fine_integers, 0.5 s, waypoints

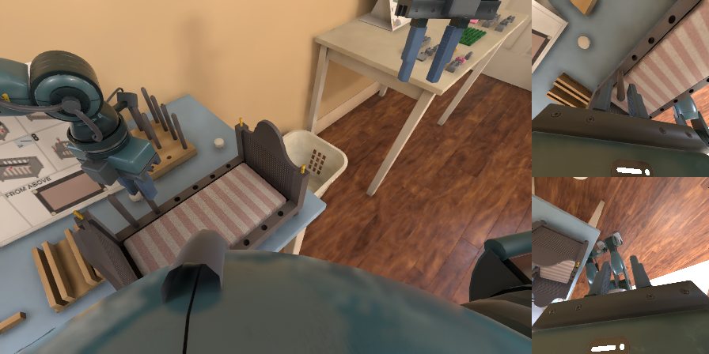R 409 -327 300, -24 6 -97, -25 -97 0, 35. L 399 150 137, 1 -1 -100, -49 -87 0, 26. Base. Head -12 52. Camera 103 -16 503, 60 -13 -79, -21 -98 0
40873,-32724,29960,-30587,3893,3896,3469,39942,15025,13674,30362,-7918,176,2590,0,0,0,-2112,9087

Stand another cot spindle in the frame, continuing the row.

40872,-32721,29961,-30588,3897,3871,3469,41260,14701,20188,30437,-7589,81,2590,-7,4,2,-2109,9081
